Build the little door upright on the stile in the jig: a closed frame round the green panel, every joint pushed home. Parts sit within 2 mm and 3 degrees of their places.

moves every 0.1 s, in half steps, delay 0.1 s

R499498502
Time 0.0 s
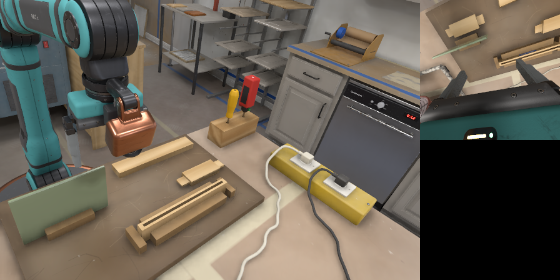C535 R464589358500600500580500560110

E496506
E488519
E482529
E483526
hold
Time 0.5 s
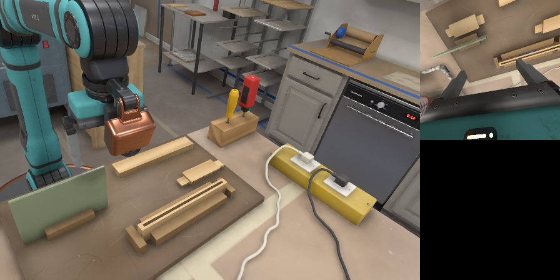C535 R464589358500600500580500560110

hold
hold
hold
hold
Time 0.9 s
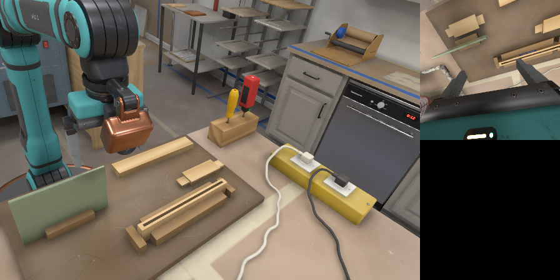C535 R464589358500600500580500560110

hold
R501500506500494500460
R507504510499486502460
R517510521500474503460
R526516528501462506465
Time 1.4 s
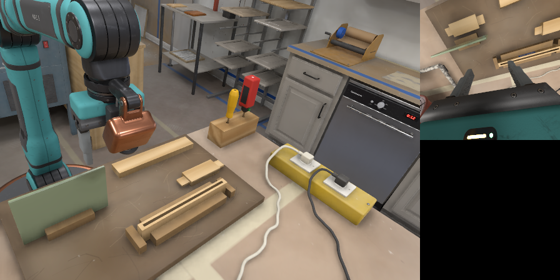C535 R465589358499600500577501564065

R535524539502454507500
R543528548502452507500
R555536558500452506500
R564540567499452506500
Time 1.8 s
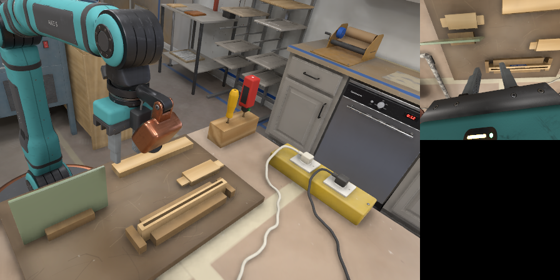C535 R471594365495600500558503581041

R570546573500452507500
R574548578501450506500
R575550579503452505500
R576550580502452506500
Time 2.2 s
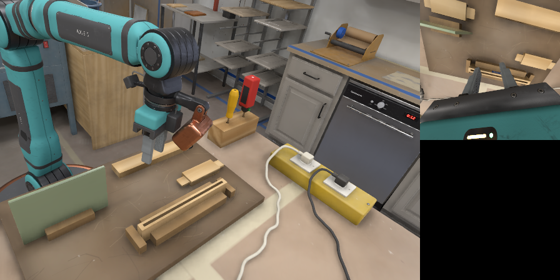C535 R483602376491600498533505594041

R577548579502452506500
R578550578501452506500
R577550579501450506500
R577548578501452506500
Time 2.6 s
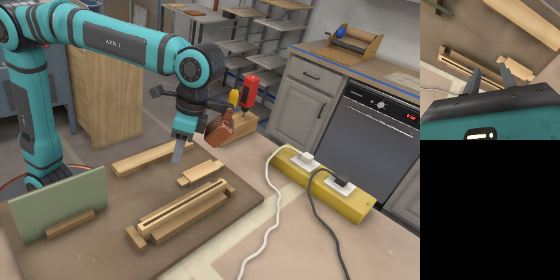C535 R496611390488599496505505600041

R575548579502452506500
R575548577502452506500
R573548574501452506500
R569546571501450506500
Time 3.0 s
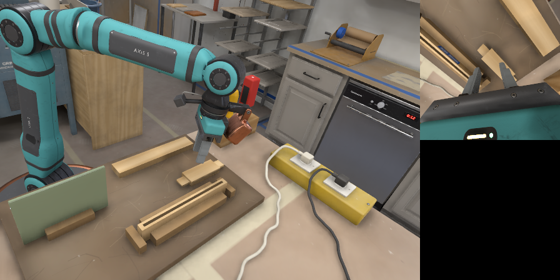C535 R510619403486599492476504597041

R563540564502452507500
R554534556502452505500
R544526544502454505500
R533520536502456505500
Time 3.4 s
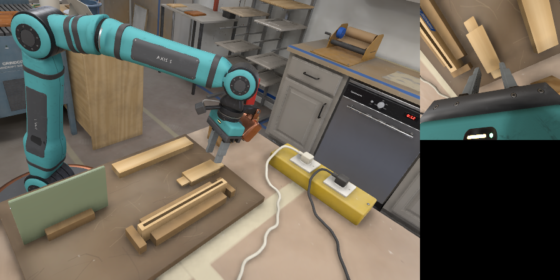C535 R521626413485598488450502587041

R524514527501464506500
R514510518500474503500
hold
R500500503
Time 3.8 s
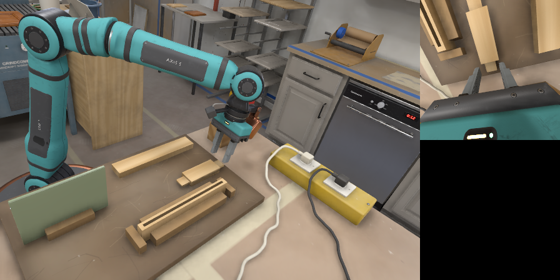C535 R525629417484598486433500575041

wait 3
R497496500
R496494502
hold
hold
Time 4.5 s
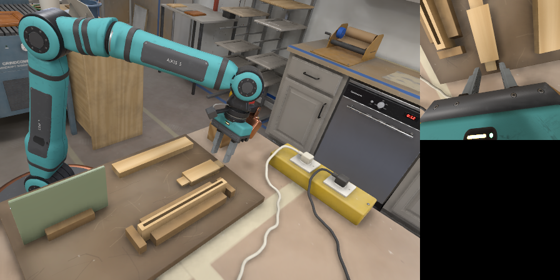C535 R525629417485598486433500574041

hold
hold
R497514500
R497530500501498501500
R497542500
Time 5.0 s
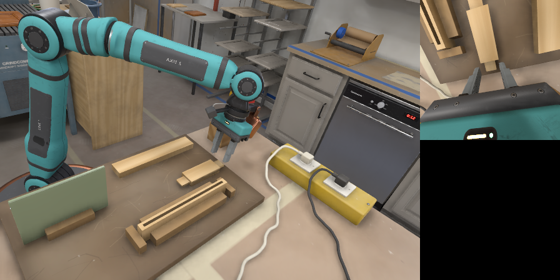C535 R525629418485598486433500574041

R497542500
R497532500
R497518500
R497508500
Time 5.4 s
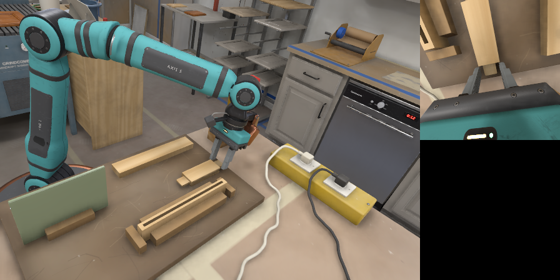C535 R525637418484598486432499573041

hold
hold
R497496500501500499460
hold
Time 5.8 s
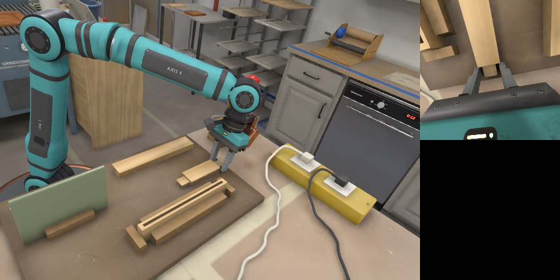C535 R525638418484598486432499573041

hold
hold
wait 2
R499482499500502497500
R500464494498504493500
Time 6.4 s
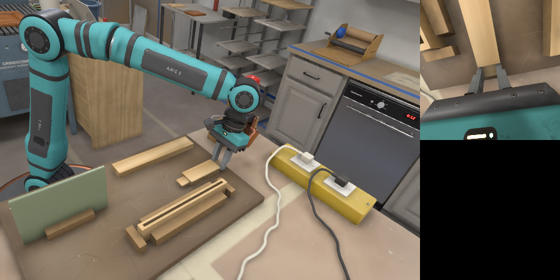C535 R525638417485598487432499573027

R502446489498512482500
R503438484499520472500
R504436480498526463500
R503436477499528460500
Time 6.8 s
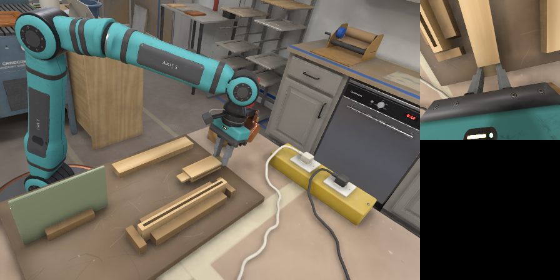C535 R526631416492599487436505577027

R505438476498528459500
R504436476498528457500
R505436473497530458500
R502434471497530460500
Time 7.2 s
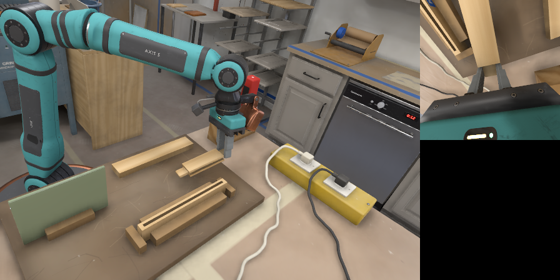C535 R527621412512598486453518586027

R501436470498530459500
R501440470498528458500
R500442470498528457500
R498448470497528458500
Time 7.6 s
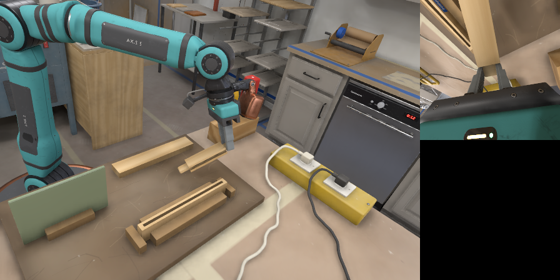C535 R528611407532593481474528592027

R498450471497528458500
R498456471498528459500
R497460472498530460500
R495464470497530458500
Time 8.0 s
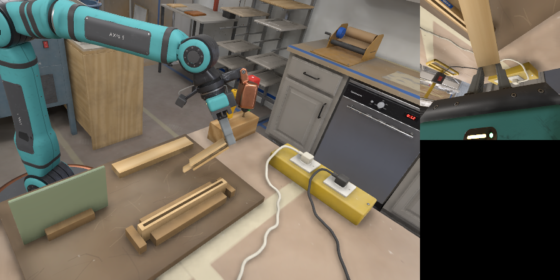C535 R528603402550583473497533595027

R493466472497530458500
R493466473498528458500
R493468473497528458500
R494470473499528459500
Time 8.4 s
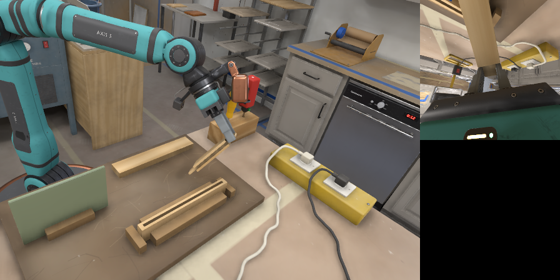C535 R528598397562569463521531593027

R492472473498530459500
R491472476498530458500
R490474476497530458500
R489480479497528459500
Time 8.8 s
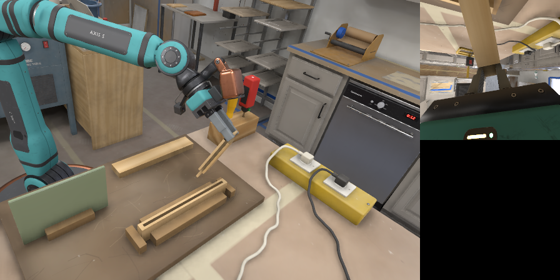C535 R527593392570552451543524587027

R489482481498528460500
R489486483499528461500
R490486485498528462500
R490488487499526463500
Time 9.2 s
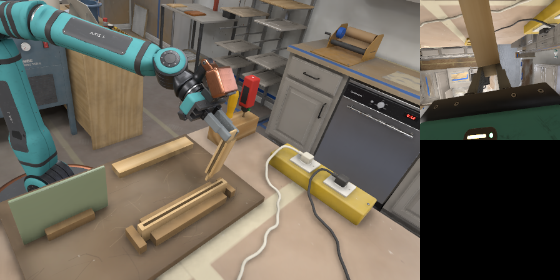C535 R525590389571535439561513578027

R491490489498520470500
R493492493498514477500
hold
R496496499500504494500
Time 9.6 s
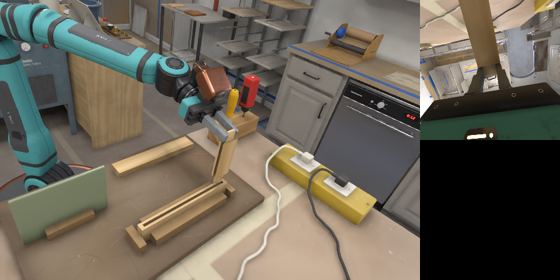C535 R524589387568522430572501570027

hold
hold
hold
R497500500
R497504500
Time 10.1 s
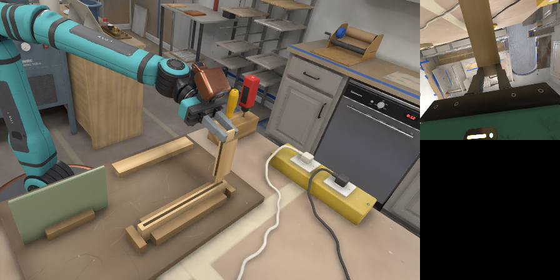C535 R524589387567520429573500569027

R500510500
R500514500501500501500
R500518500
R497520500500500503500
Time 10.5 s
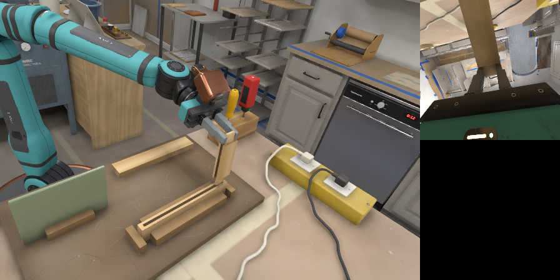C535 R524591386567521429573500569027

R497514500
hold
R499506499501500501500
hold
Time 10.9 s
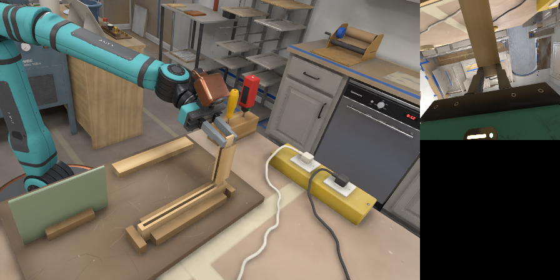C535 R524593386567521429573500569027

hold
R499502501
R499506501
R497516503
R499526501
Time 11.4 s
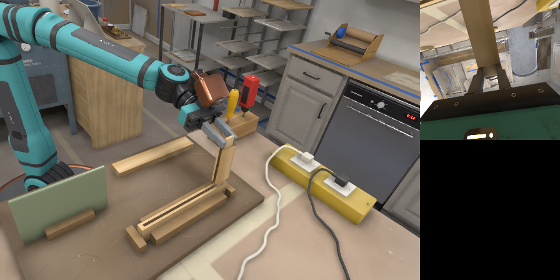C535 R524593386567521429573500569027

R499532501
R500530500502500504500
R500522500
R500514500
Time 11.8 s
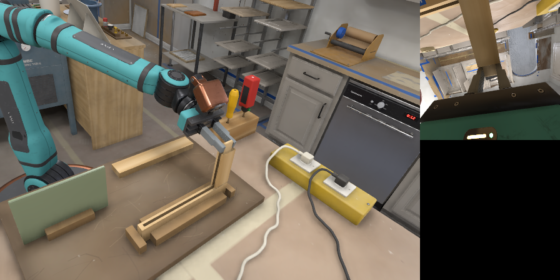C535 R524597386567521429573500569027

R500514500503500503500
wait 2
R499506499501500501500
R497498500500500500500
hold
R497498500500500500519
hold
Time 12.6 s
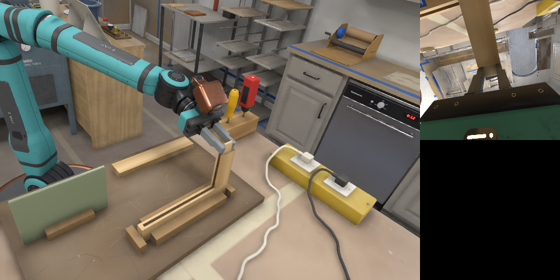C535 R524597386567521429573500569027

hold
R497496503
hold
R493496507500496506500
R488496510500494511500
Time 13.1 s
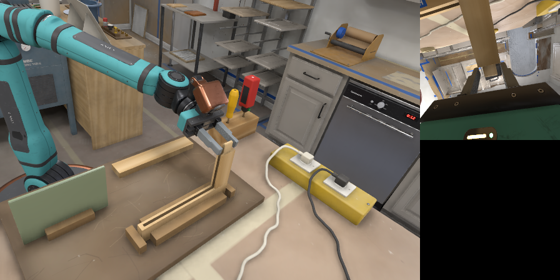C535 R524598387567521429573500569046

R476496516501488523500
R466498520500484531500
R458500523500480537500
R453504526500478538495
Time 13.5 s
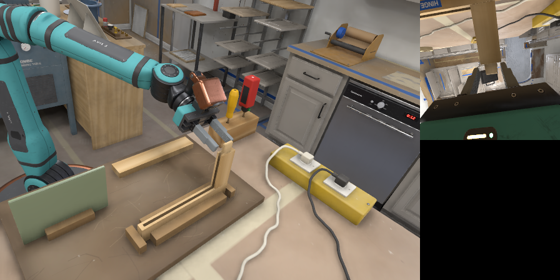C535 R521598389568530434567509573046

R446506524502476538500
R440510521503476542500
R432514516503476543500
R427518514502476542500
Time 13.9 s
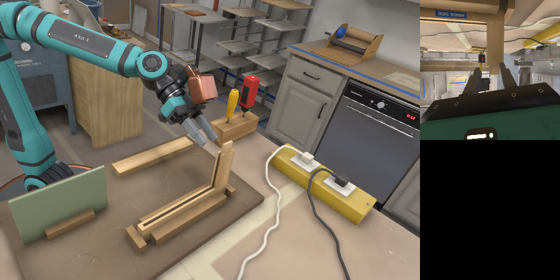C535 R512599392568546443553522581041

R425524509503476543500
R423528502504474544500
R426532494502474544500
R427532488502474545500
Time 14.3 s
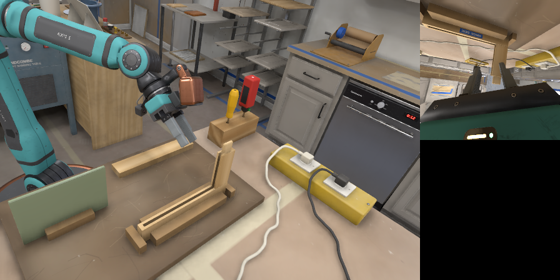C535 R500603393561563453534532588041

R428532483501476544500
R428534482503476545500
R428534482502476543500
R428534482501476544500
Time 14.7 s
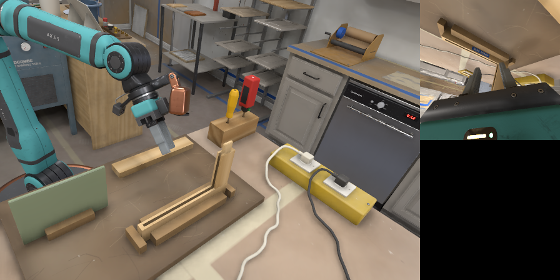C535 R488609391550578462512537592041

R428532481501476544500
R427534481502476544500
R426532481501476544500
R427532480502476544500
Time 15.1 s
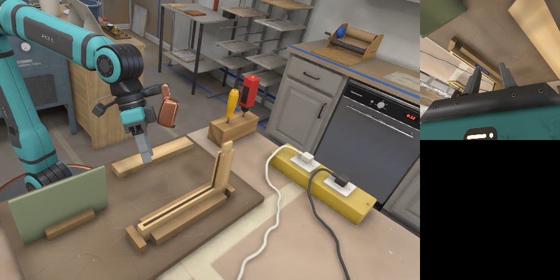C535 R476615387534589468490537592041

R426532479502478545500
R427532479501478545500
R427532481501478544500
R429530479500476544500
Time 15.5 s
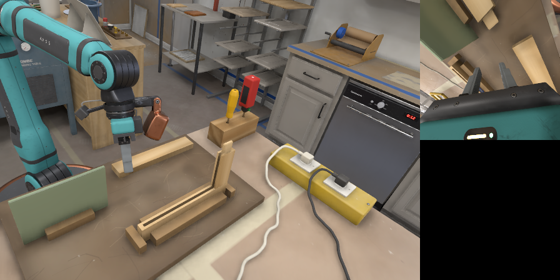C535 R464621384515595473468531590041

R434526481500476545500
R440522482500476544500
R447520484500476545500
R454516488500476544500
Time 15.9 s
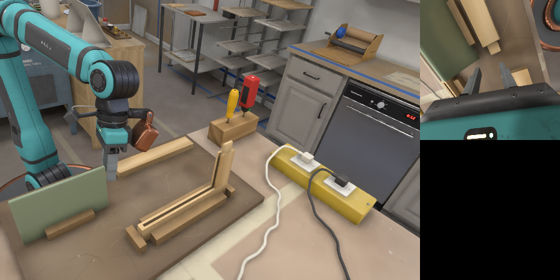C535 R453626380495596474449520584041

R461512490501478543500
R467508491501480540500
R475506493500484533500
R483504496501488524500
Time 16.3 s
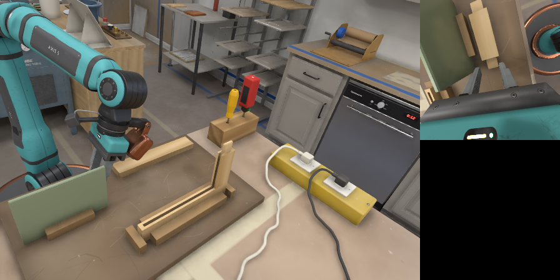C535 R447628379475593473436505576041

hold
hold
hold
hold
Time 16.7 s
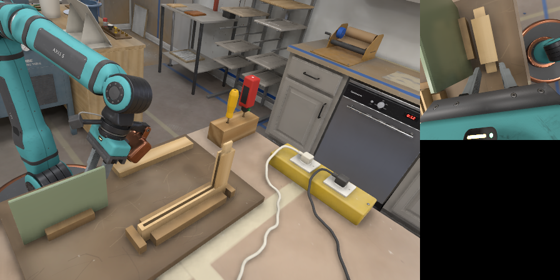C535 R445629378469591472433500574041

hold
hold
R500500503
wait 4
R499514501
R499530501
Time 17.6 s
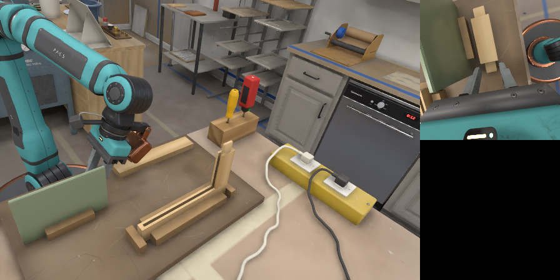C535 R446629378469591472433500574041

R499544501
R499542501
R499530501
R499518501
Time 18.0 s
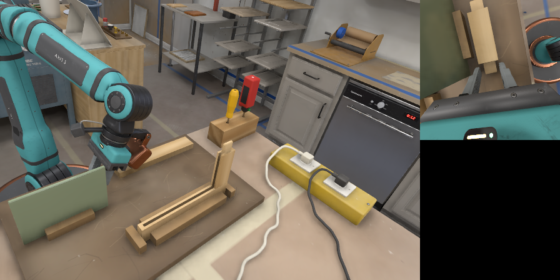C535 R446635378469591472433500574041

hold
R499502501
hold
R499498501500498500460
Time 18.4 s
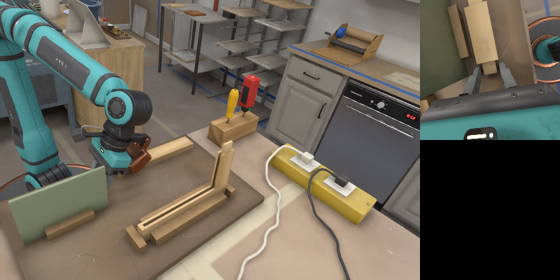C535 R446637378469591472433500574041

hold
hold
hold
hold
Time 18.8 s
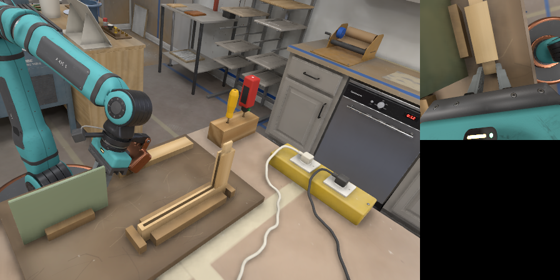C535 R446637378469591472432500573027

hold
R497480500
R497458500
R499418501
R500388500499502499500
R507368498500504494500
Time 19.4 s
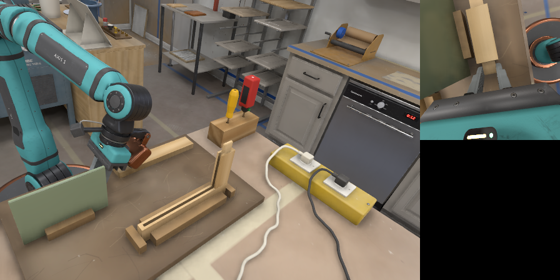C535 R445632378469591472432500573028

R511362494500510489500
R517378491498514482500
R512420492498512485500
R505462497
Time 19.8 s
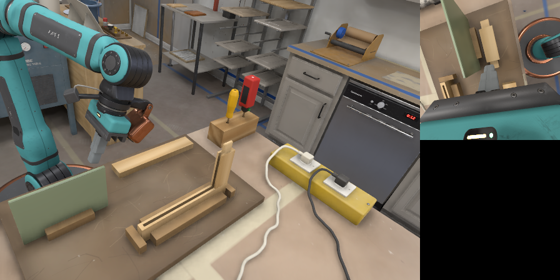C535 R447610377473592473435504576000

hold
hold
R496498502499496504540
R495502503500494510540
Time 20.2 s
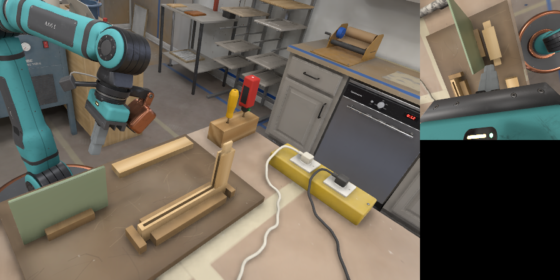C535 R448606377476593473438507578000

R487528507499490517537
R480560509499488520500
R479594509
R486610507
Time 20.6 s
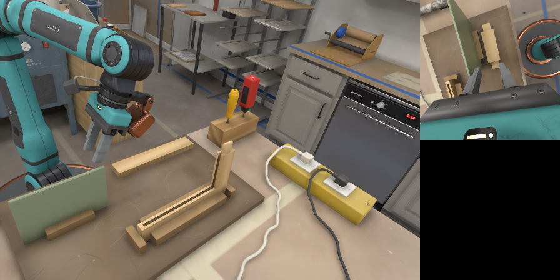C535 R447610377470591471434502575040

R494600503
R499574501
R499540501
hold
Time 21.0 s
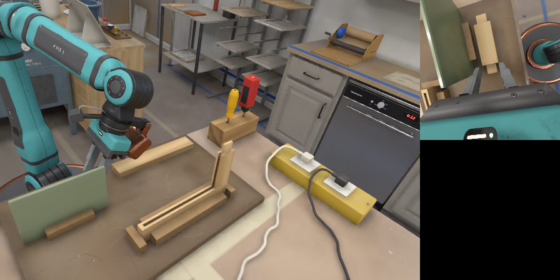C535 R445626378468590470432500574040

hold
hold
R499514501
R499532501
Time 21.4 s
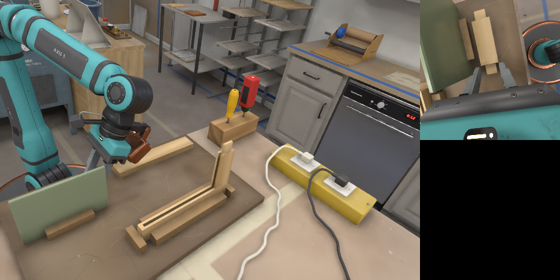C535 R445629378468590470432500574040

R499544501
R499542501
R499530501
R499518501
